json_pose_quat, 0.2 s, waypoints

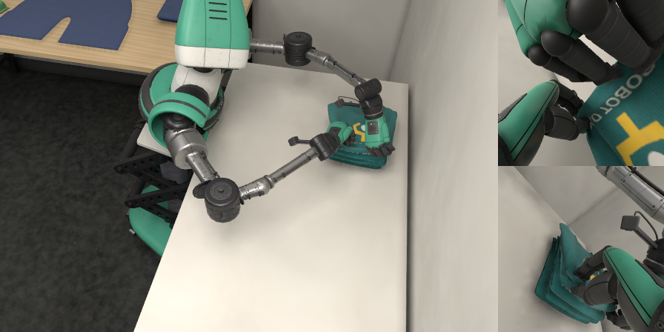R 577 -49 89, 30 34 -89, 10 92 38, 2, tips 16 37 125, 22 55 125, 9 53 128, -13 47 122, -28 49 109. L 711 -50 88, 48 27 -83, 0 95 31, 1, tips 17 -39 124, 21 -58 124, 5 -52 128, -13 -49 121, -27 -51 109. Base. Camera 530 -1213 1268, -14 64 -75, 98 22 0
{"right": {"position": [0.577, -0.049, 0.089], "rotation": [0.141, 0.076, 0.969, 0.187], "gripper": 0.002, "thumb": [0.016, 0.037, 0.125], "index": [0.022, 0.055, 0.125], "middle": [0.009, 0.053, 0.128], "ring": [-0.013, 0.047, 0.122], "little": [-0.028, 0.049, 0.109]}, "left": {"position": [0.711, -0.050, 0.088], "rotation": [0.246, 0.040, 0.957, 0.151], "gripper": 0.001, "thumb": [0.017, -0.039, 0.124], "index": [0.021, -0.058, 0.124], "middle": [0.005, -0.052, 0.128], "ring": [-0.013, -0.049, 0.121], "little": [-0.027, -0.051, 0.109]}, "base": [0.000, 0.000, 0.000]}

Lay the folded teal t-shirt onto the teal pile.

{"right": {"position": [0.576, -0.054, 0.090], "rotation": [0.149, 0.075, 0.968, 0.188], "gripper": 0.000, "thumb": [0.019, 0.071, 0.108], "index": [0.020, 0.041, 0.119], "middle": [0.005, 0.038, 0.121]}, "left": {"position": [0.711, -0.057, 0.088], "rotation": [0.242, 0.043, 0.958, 0.148], "gripper": 0.000, "thumb": [0.019, -0.068, 0.109], "index": [0.020, -0.047, 0.120], "middle": [0.005, -0.038, 0.121], "little": [-0.027, -0.052, 0.109]}}
